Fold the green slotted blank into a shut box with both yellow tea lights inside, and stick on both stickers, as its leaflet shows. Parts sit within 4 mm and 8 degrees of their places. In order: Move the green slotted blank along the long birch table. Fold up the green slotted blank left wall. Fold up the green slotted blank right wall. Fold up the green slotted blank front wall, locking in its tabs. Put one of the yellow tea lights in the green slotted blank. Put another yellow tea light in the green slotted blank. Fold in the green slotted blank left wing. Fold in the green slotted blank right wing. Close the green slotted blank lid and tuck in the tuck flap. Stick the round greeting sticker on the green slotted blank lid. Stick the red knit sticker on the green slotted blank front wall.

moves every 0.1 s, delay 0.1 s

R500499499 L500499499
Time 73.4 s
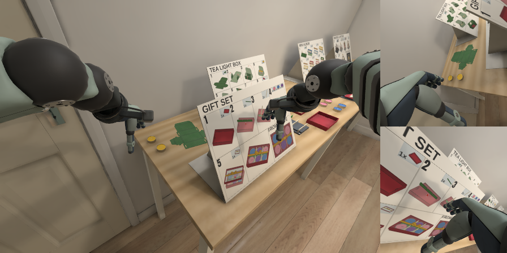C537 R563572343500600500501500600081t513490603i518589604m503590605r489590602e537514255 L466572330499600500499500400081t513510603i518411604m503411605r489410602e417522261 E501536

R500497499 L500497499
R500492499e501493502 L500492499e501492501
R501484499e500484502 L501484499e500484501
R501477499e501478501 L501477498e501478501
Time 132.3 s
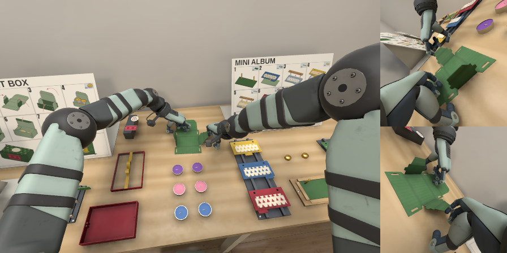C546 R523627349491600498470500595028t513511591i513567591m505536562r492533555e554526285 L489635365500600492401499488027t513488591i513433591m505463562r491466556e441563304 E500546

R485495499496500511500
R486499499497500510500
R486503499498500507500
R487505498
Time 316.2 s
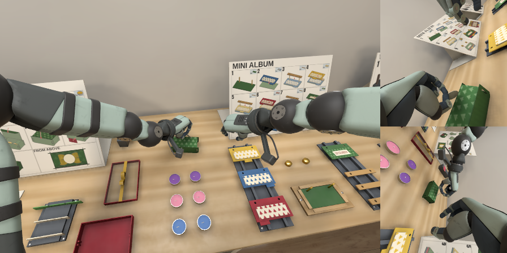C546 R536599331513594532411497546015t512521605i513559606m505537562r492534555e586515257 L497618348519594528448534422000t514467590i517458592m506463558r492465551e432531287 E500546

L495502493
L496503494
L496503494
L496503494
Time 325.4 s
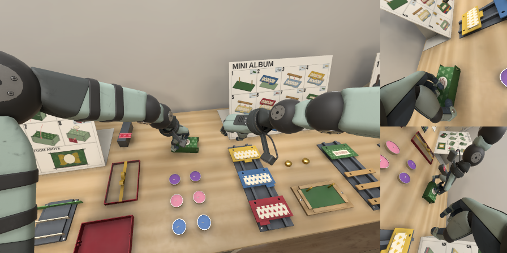C546 R536599331513594532411497546016t512520605i513560606m505537562r492534555e586515257 L491624338488598483446479419015t514480591i514441591m506463562r492466556e445527286 E500546

L505496499
L508498498
L509499498
L507501499
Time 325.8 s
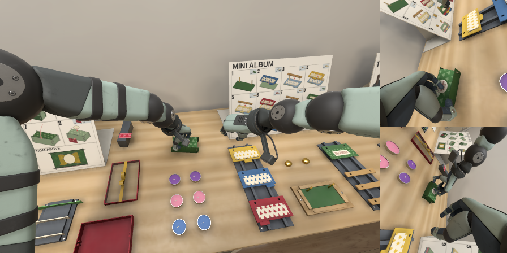C546 R536599331513594532411497546016t512520605i513560606m505537562r492534555e586515257 L494623338488598483446479419015t514480591i514440591m506463562r492466556e447527285 E500546

L503504499
L500505499
hold
L499500498
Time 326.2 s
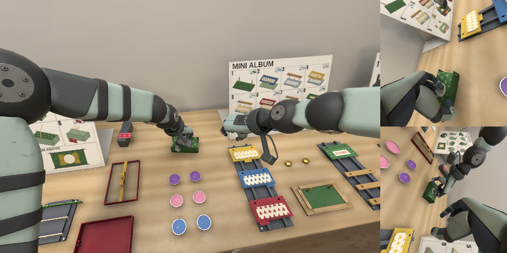C546 R536599331513594532411497546016t512520605i513560606m505537562r492534555e586515257 L495625338488598483446479419015t514480591i514441591m506463562r492466556e448528286 E500546

L499497498
L499491499
L499485499
L499481499
L500480499
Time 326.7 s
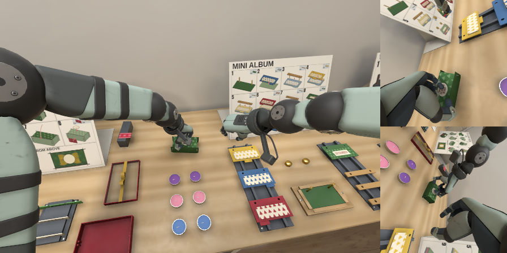C546 R536599331513594532411497546016t512520605i513560606m505537562r492534555e586515257 L495620338488598483446479419016t514480591i514440591m506463562r492466556e447525284 E500546

L500485499
L499492499
hold
hold
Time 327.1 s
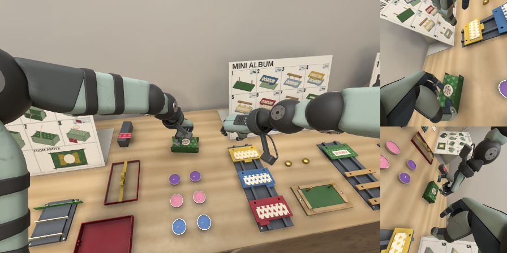C546 R536599331513594532411497546016t512520605i513560606m505537562r492534555e586515257 L495616338488598483446479419016t514480591i514440591m506463562r492466556e447524282 E500546

hold
Lt500501501i499499502
Lt501505506i499493508
Lt500516513i498482513
Lt501524512i499477510
Lt500526506i500480505
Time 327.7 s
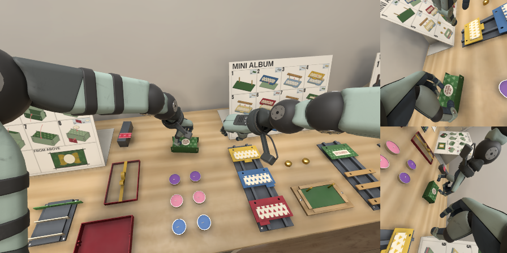C546 R536599331513594532411497546016t512520605i513560606m505537562r492534555e586515257 L495616338488598483446479419031t514489600i512428603m506463562r492466556e447524282 E500546

Lt499517501
Lt498508499i501494499
hold
hold
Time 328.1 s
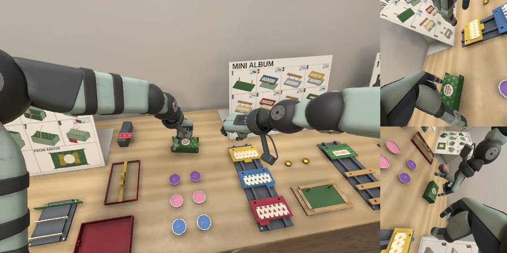C546 R536599331513594532411497546016t512520605i513560606m505537562r492534555e586515257 L495616338488598483446479419060t513510603i513411604m506463562r492466556e447524282 E500546

hold
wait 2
L490494501500511505500t500497501i500509502
L480488502500522510500t500494501i500513502
L474486502500527513500t500491501i500515501
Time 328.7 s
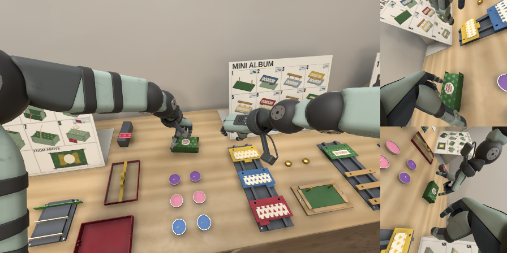C546 R536599331513594532411497546016t512520605i513560606m505537562r492534555e586515257 L491613339479597485436475428055t513508604i513418605m506463562r492466556e447522280 E500546

L474488502500527514500t500489500i500513500
L474491502500527514500t500489500i500511500
L474494502499527513500t500489500i500511500
L473496501499527513500t500489500i500511500
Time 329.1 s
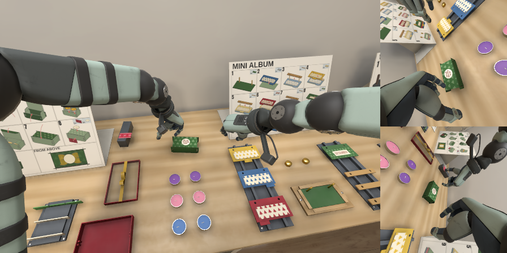C546 R536599331513594532411497546016t512520605i513560606m505537562r492534555e586515257 L479609340457590497419460457034t513495605i513433605m506463562r492466556e449520278 E500546

L474498501500528514500t500489500i500511500
L474500501500528514500t500490500i500505500
L473501501500527513500t500490500i500504500
L473501501500527513500t500499500i500504500e508500498
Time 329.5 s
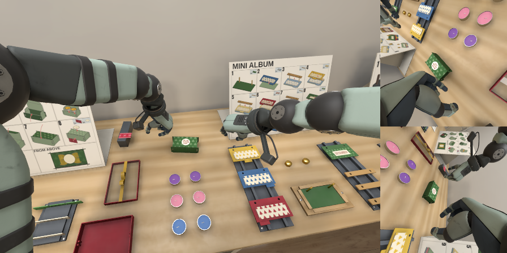C546 R536599331513594532411497546016t512520605i513560606m505537562r492534555e586515257 L468609342443581517418444491018t513483605i513442605m506463562r492466556e454518276 E500546

L473501502500527513500t500490498i501514497m500500498r500500498
L473502501500527513500t500499500i499500500m499500500r500499500
L474503501500526513500t500498500i500499500r500500501
L477505501500523512500t499500500i499493501m500500501r500500501
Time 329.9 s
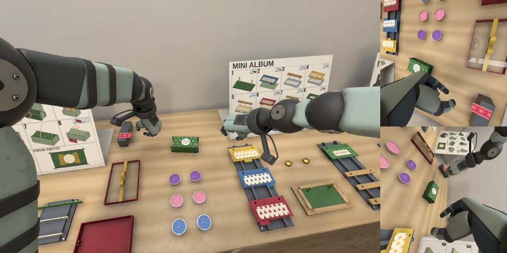C546 R536599331513594532411497546016t512520605i513560606m505537562r492534555e586515257 L457609343440570540432430521011t513479604i513447605m505463562r492466555e458518274 E500546

L480507500500519510500t500499500
L483510500500516508500
L484511500500515507500
L485511500499514507500
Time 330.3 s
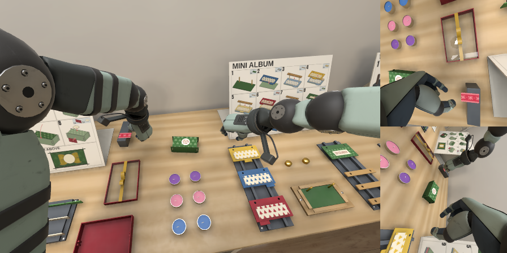C546 R536599331513594532411497546016t512520605i513560606m505537562r492534555e586515257 L449613344444562554448422536012t513478604i513444605m506463562r492466556e462519274 E500546

L486511500500512506500
L488510500500511505500
L490509500500510505500
L492506500500507504500
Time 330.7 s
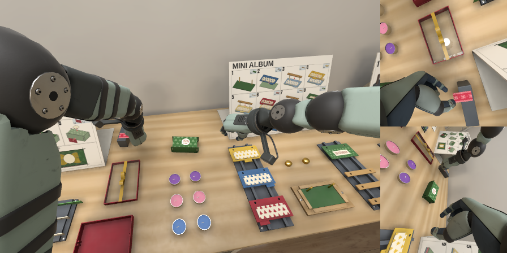C546 R536599331513594532411497546016t512520605i513560606m505537562r492534555e586515257 L444617345449558563462419544012t513478604i513444605m506463562r492466556e464520276 E500546

L496504499500504502500
L498501499
hold
hold
hold
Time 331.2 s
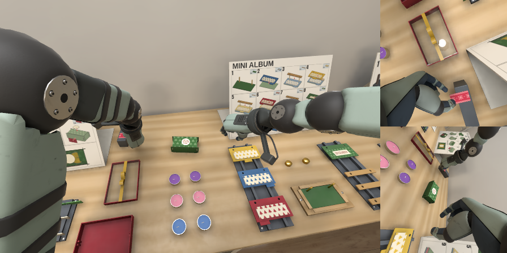C546 R536599331513594532411497546016t512520605i513560606m505537562r492534555e586515257 L443618345450558565465418546012t513478604i513444605m506463562r492466556e464521276 E500546

L499505503
L499510506
L497511507
L497508507
L496505505
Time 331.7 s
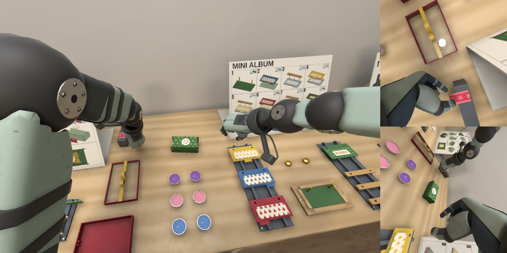C546 R536599331513594532411497546016t512520605i513560606m505537562r492534555e586515257 L443622348450558565465418546012t513478604i513444605m506463562r492466556e463524280 E500546

L496502504
hold
L499500500
hold
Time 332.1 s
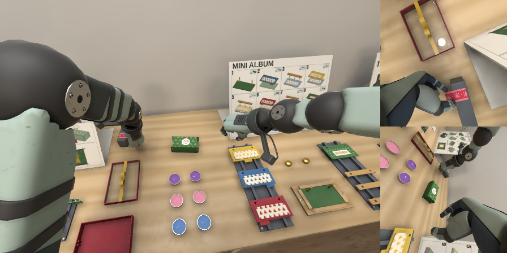C546 R536599331513594532411497546016t512520605i513560606m505537562r492534555e586515257 L442623349450558565465418546012t513478604i513444605m506463562r492466556e463525281 E500546

hold
Lt500499500i500501500
Lt500496500i500504500
hold
Lt500496500i500504500
Lt500496500i501504500
Li501504500
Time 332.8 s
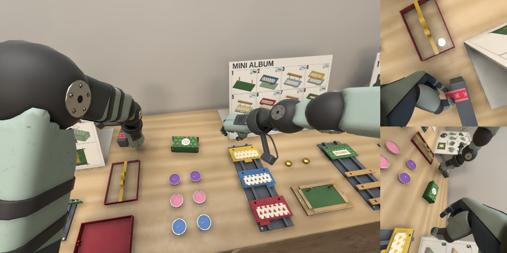C546 R536599331513594532411497546016t512520605i513560606m505537562r492534555e586515257 L442623349450558565465418546006t513474604i513448605m506463562r492466556e463525281 E500546

Lt500497500i501504500
Lt500497500i500504500
Lt500496500i500504500
Li500504500
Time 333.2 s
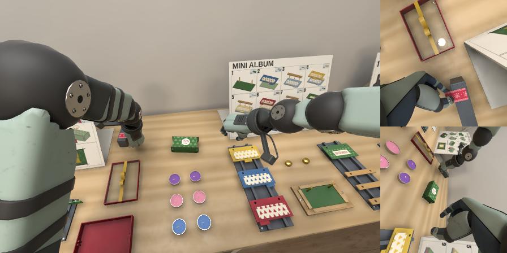C546 R536599331513594532411497546016t512520605i513560606m505537562r492534555e586515257 L442623349450558565465418546000t513470604i514452605m506463562r492466556e463525281 E500546

Lt500496500i501505500
Lt500499500i501503500
Lt500496499i501504498m500500499r500500498
Li500504497m500500497
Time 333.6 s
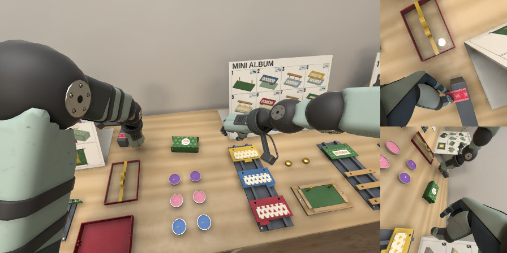C546 R535599331513594532411497546016t512520605i513560606m505537562r492534555e586515257 L442623349450558565465418546000t513469605i514454606m506463562r492466556e463525282 E500546

Lt500492498i500505498r500500497
Lm500500497
Li501504499m500500498r500500498
L500496499t500495499i501505499m500500498r500499498
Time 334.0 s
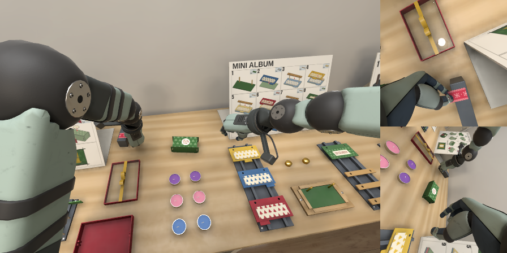C546 R536599331513594532411497546016t512520605i513560606m505537562r492534555e586515257 L442623350450557565465418545000t513468605i514457605m506463559r492466553e463525281 E500546

L500493499
L500491499
L500490499
L500488499
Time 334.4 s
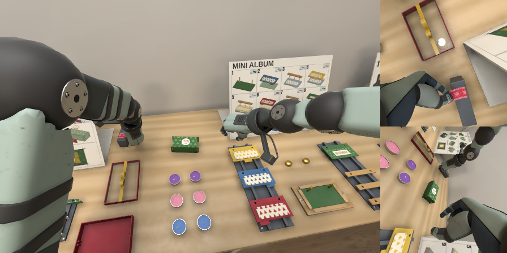C546 R536599331513594532411497546016t512520605i513560606m505537562r492534555e586515257 L442620349450557565465418546000t514468605i514457605m506463558r492465551e463524280 E500546

L500486499
L500483498
L499483499
L499489499
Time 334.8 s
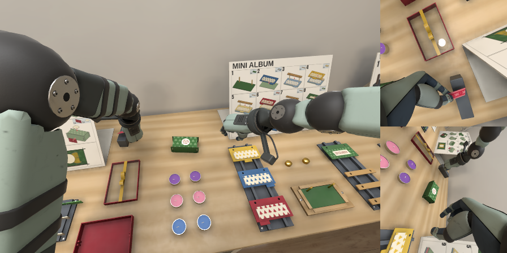C546 R536599331513594532411497546016t512520605i513560606m505537562r492534555e586515257 L442614349450557565465418546000t513467605i514458605m506463558r492465551e463521277 E500546

L499496499
hold
hold
R497502501501501504500 L508496497505484495500
